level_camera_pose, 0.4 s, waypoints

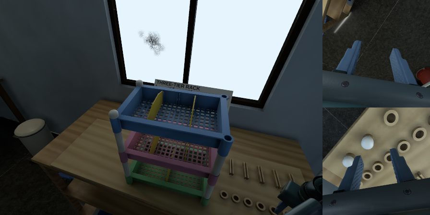R 388 551 178, -1 100 0, -64 -1 77, 46. L -418 273 147, -1 100 1, 1 1 -100, 50. Base. Head -22 37. Camera 665, 0 60 80, 100 0 0
R597638294499600500436499577046 L395568287499600501501501400050 B500500500 E500500

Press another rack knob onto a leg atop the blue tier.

R599643291499600500435499576046
